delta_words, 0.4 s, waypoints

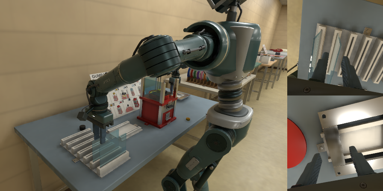R 279 466 1484, 0 100 0, 64 0 77, 56. L -147 411 632, 1 100 1, -77 0 64, 26. Base. Camera 1255, 2 33 94, 100 -6 0

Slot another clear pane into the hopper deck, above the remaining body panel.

R right 0 L down 16 tipaway 0
